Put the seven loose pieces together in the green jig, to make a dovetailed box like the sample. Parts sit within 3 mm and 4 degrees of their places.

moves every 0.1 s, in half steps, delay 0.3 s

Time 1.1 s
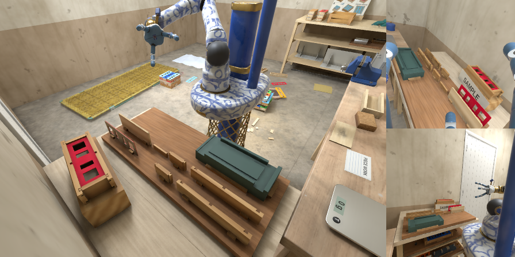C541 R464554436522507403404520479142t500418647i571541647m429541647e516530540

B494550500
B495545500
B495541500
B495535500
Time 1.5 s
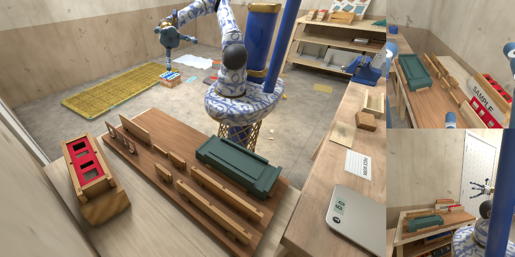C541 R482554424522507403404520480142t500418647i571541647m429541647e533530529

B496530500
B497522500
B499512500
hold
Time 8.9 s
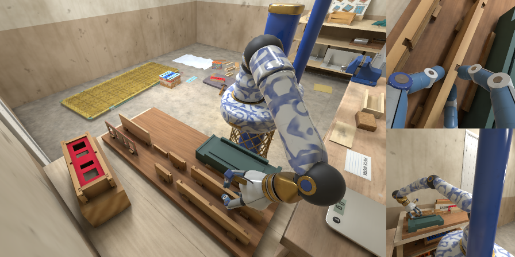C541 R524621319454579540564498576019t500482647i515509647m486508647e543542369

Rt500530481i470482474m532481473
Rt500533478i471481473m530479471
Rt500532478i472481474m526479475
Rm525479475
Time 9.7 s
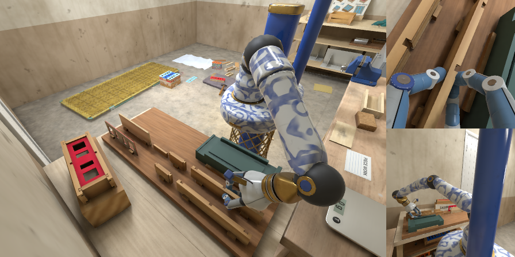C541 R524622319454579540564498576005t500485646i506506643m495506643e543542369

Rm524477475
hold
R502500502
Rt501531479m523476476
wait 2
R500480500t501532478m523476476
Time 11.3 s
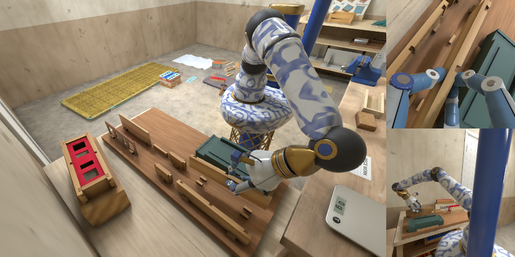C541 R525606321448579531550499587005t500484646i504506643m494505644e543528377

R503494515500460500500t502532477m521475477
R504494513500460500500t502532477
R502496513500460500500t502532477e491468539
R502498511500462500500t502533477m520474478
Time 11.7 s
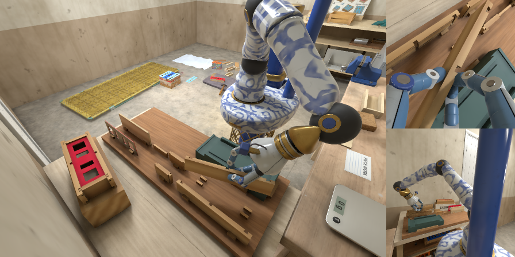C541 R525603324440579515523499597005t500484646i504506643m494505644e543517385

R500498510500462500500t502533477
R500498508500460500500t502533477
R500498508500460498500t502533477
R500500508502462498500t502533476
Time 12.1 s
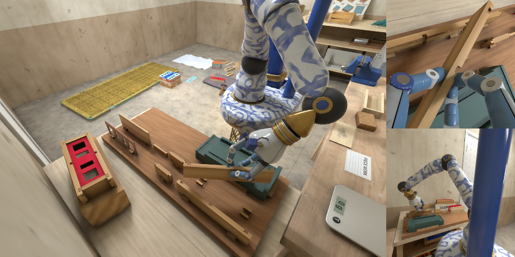C541 R525603326438579497494499600005t500484646i504506642m494505644e541510393

R501500506500462500500t502533476i479481476m523476477
R501500504500460500500t502533476i482482478
R501500506500460500500t502533476m526479476
R499500506500462500500t502533476
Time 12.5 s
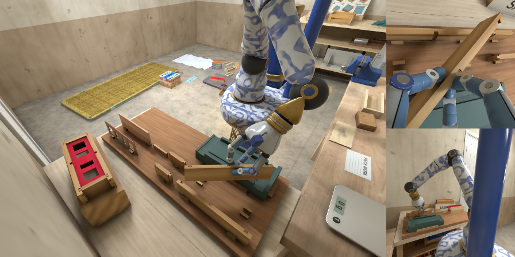C541 R525603327442579480466498594006t500484646i498506640m490503645e541504402

R499500506500462500500t502533476
R499500504500460500500t502533476m527479476
R501502506500460500500t502533476
R500502508500460500500t502533476i484482480
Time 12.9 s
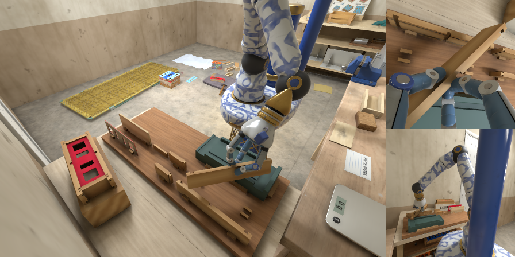C541 R526603328450579464440498580007t500484646i496506639m489502645e541500410

R500500508500460498500t502533476
R500500508500460498500t502533476m527480476
R500500510500460500500t502533476
R502498513500460500500t502533476
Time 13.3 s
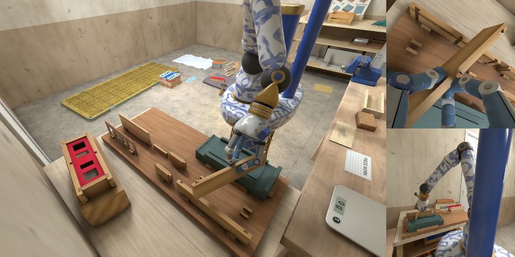C541 R526603329462579451419497559007t500484646i496506639m489502645e542497417

R501498515500462500500t502533476
R501500518500462500500t502533476
R502500521500460498500t502533476
R504498521500460498500t502533476
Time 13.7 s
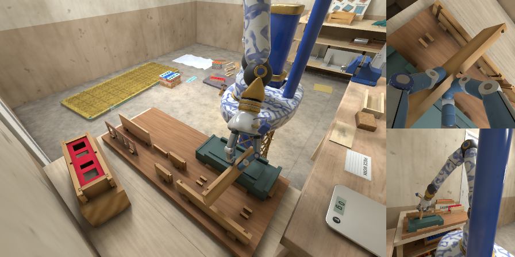C541 R527603330478579443406498533007t500484646i496506639m489502645e543495423

R504498523500460500500t502533476
R505498525500462500500t502533476m528481477e468506530
R505496527500460500500t502533476e472506529
R507496530500460498500t502533476e481504523
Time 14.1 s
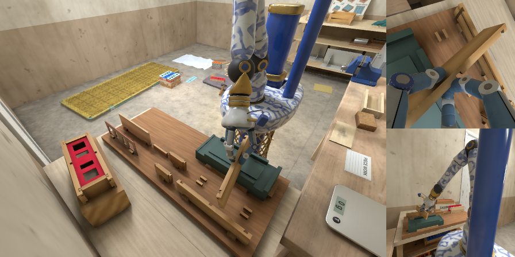C541 R528603334496579439400498504007t500484646i496506639m489502645e539495428

R508496532500460498500t502533476e488502518
R508496534500462500500t502533476e489502514
R507496536500460500500t502534476e490502512
R507498536500460498500t502534476m528482477e490504510
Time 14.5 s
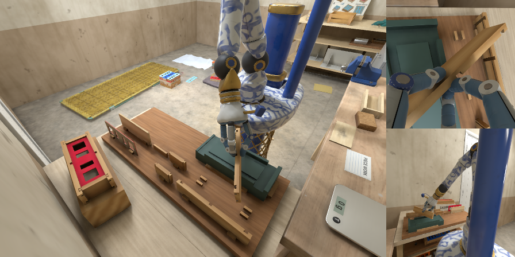C541 R530602340514579441403498475007t500484646i496506639m489502645e534495434

R509500538500460498500t502534476e486506510
R509502538502462500500t502534476
R507506536502464500500t502533476
R507510530504470499500t502534476m529482477
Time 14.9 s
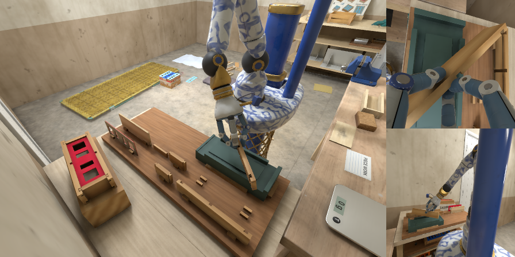C541 R532602348530579447414498448007t500484646i496507639m489502645e532496437

R506510522504478499500t502534476
R506508513502484498500t502534476
R503504507t502534475
Rt502534475
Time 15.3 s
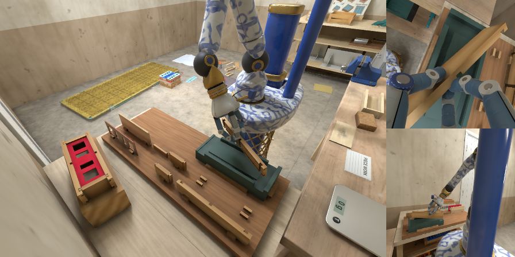C541 R534603356543580457430499428007t500484646i496507639m489502645e528497438

Rt502534475m529483477
Rt502534475
Rt502534475
R500500500497496504500t502534475
R500500498495490505500t502534475
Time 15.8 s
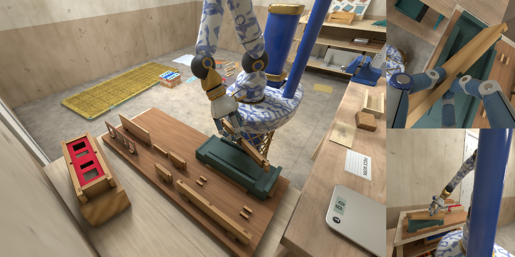C541 R535604358546580461436500423007t500484646i496507639m489502645e526498438

R500500498495486507500t502534475
R501500496492482511500t502534475m529484477
R503500496490476512500t502534475
R502502498488474512500t502534475
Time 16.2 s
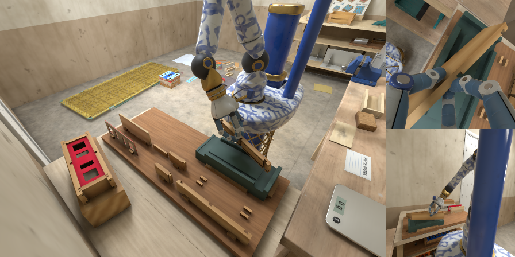C541 R535605358546580462439497421007t500484646i496507639m489502645e526498438

R501502496488474512500t502534475
R501502496489476514500t502534475
R501500496490478512500t502534475
R502500498492482511500t502534475
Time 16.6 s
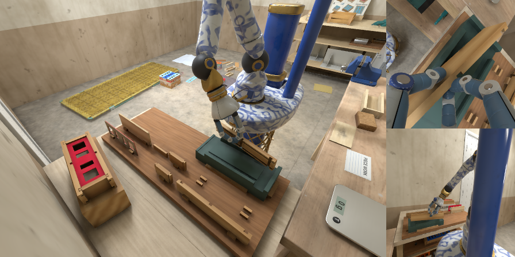C541 R535605357546581463455485412007t500485646i496507639m489502645e525499438

R500500500495486507500t502534475
R500500500495490505500t502534475m530484478
Rt502534475m530485478
R500500500t502534475
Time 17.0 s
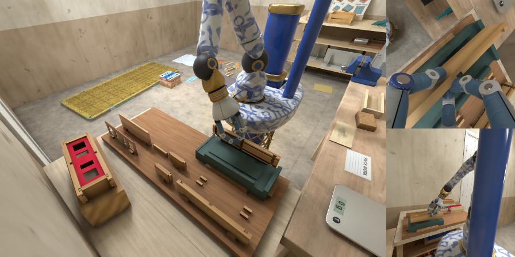C541 R536605356544582464470476408007t500485646i496507639m489503645e524499438

Rt502533475i483481479
Rt502533475
Rt502533475
R500502500t502533475
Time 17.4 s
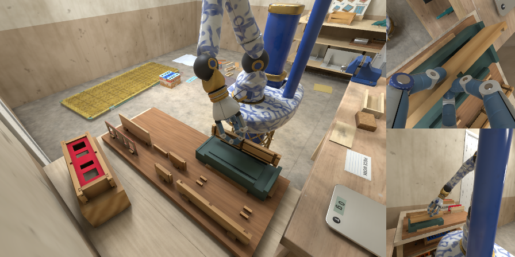C541 R536605356544582464474474407007t500485646i497507639m489503645e523500438

R500504500500502500500t502533475
R500508500t502533475
R500512502t502533475
R502514500t502533475
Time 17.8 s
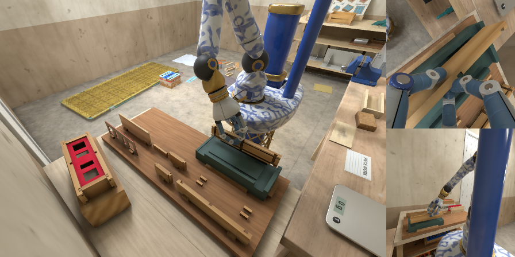C541 R536606356544582464473474407007t500485645i497507639m489503645e523500438

R502512498t502533475
R504508499t502533475
R504506499t502533475
R502506498t502533475m530485477
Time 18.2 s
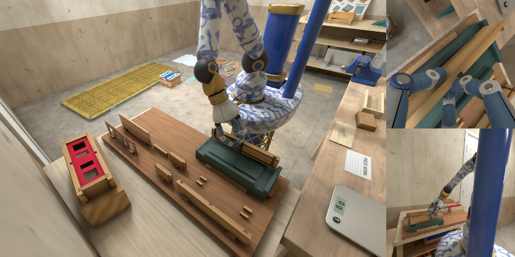C541 R536608356544582464473474407007t500485645i497508639m489503645e521501438

R502508498t502533475
R502508498t502533475
R500508500t501533475
Rt501533475
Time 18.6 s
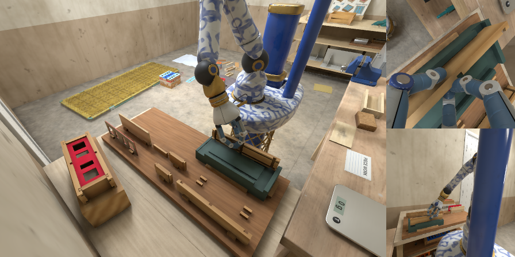C541 R536610356544582464473474407007t500485645i496508639m489503645e520502437

Rt501533475m530486477
Rt501533475
Rt501533475
R500500498t501526483i487485485m524489485
Rt500509496i495494496m509496496
R500498500500502498500t500499500i501500500m500500501
R500498500503506496500t500499500i501500500m499500500
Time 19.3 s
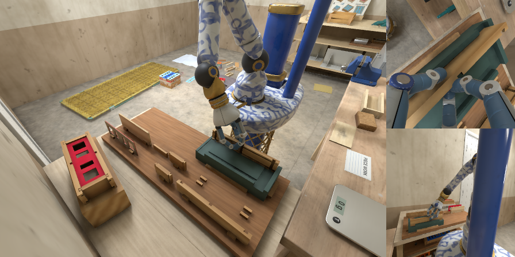C541 R536611356544582464473474407007t500485645i496508639m489503645e519502437

R500500500507510495500t500499499i502500500m499501499
R500500498510518492500t500499499i502501500m499501499
R498498498512524490500t500495500i509503502m495504500
R498498500514528489500t500490500i516506504m492506500
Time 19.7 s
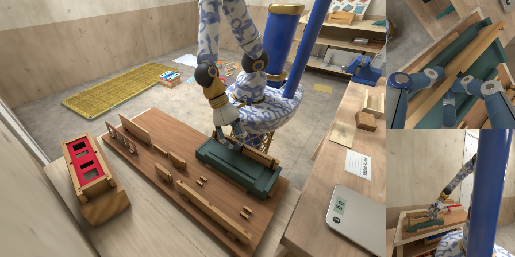C541 R536611356544582464469476408012t500482646i497509640m487504647e519502437

R498498498515528487500t500491501i518503505m493506500
R498500498515528487500t500496501i515501505m495505500
R498498498512524490500t500501500i510499503
R500498500510518492500t500502500i506500502
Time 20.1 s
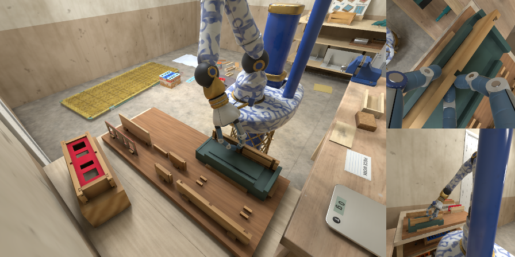C541 R536611356544582464452488413024t500476646i507513642m482508646e521501435

R500498500507512495500
R500498500503506496500
hold
R500500500500500500500i501500500
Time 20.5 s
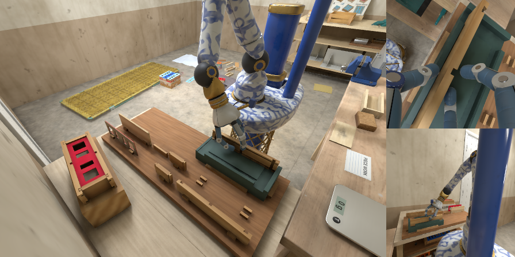C541 R536611356544582464438499421033t500474646i520512646m478512646e523501433

hold
R500498500
R500484502
R500466500
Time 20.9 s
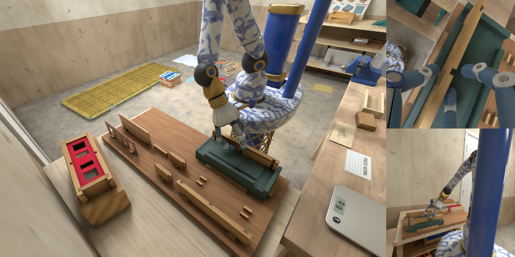C541 R536610355544582464437500423034t500475646i521513646m478512646e523500433

R495448493
R485440483
R463456458498500498500
R445482435497500495500
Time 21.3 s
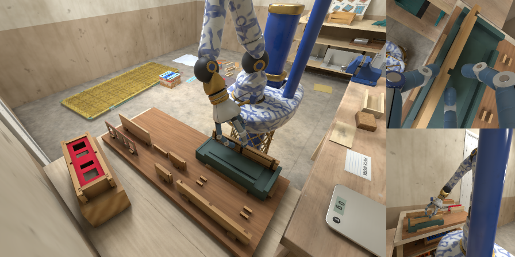C541 R536606355544582464437500423034t500475646i521513646m478512646e526499434

R431498422497502495500
R431504422497502495500
R433510422496502497500
R433518422496502497500
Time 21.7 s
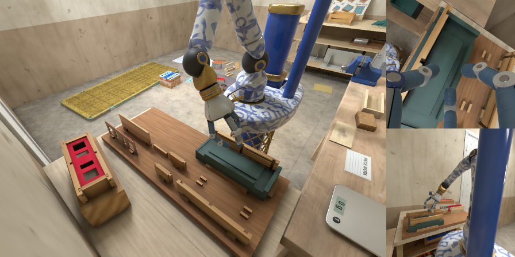C541 R527598345546581463437500423034t500475646i521513646m478512646e525500432

R435528422494502497500
R439534427
R445538437496502499500
R455536447496502499500
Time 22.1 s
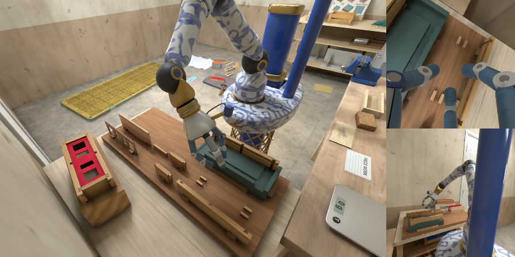C541 R514601328548579462436501423034t500475646i521513646m478512646e512511421

R467526461
R477516473
R489508486
hold
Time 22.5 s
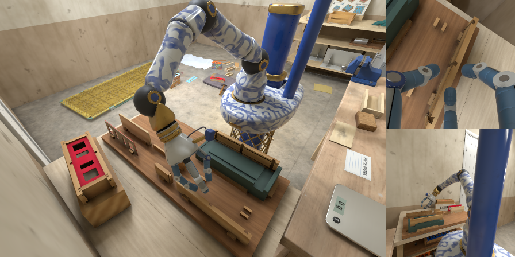C541 R503608315549577460436501423034t500475646i521513646m478512646e504526409

hold
hold
R505510497498500500500
R510522492
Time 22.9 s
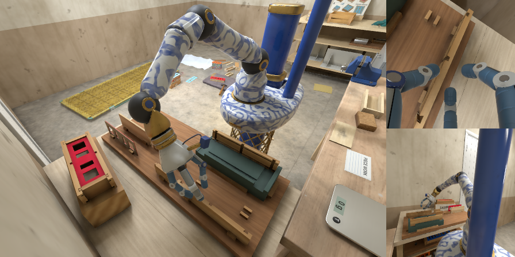C541 R501610312549577459436500423034t500475646i521513646m478512646e503530406

R512530488
R510532488
R508530491500502500500
R507528493t500502500i498499500m502499500
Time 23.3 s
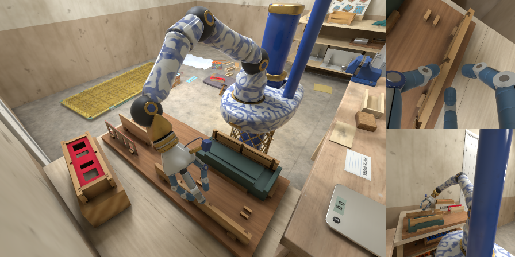C541 R502613311549577459436500423034t500475646i521513646m478512646e502531406

R507524495t500504500i496497500m504498500
R505520497
R502512498t500504500i496497500m504498500
Rt500504500i496498500m504498500
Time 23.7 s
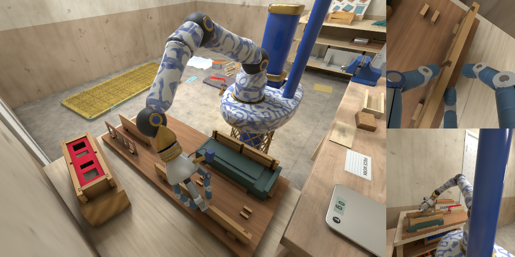C541 R504619309549577458435500424033t500476646i521512646m479512646e501534403

Rt500504500i496498500m504498500
Rt500504500i496498500m504498500
Rt500499500i496498500m504498500
Ri496497500m504498500
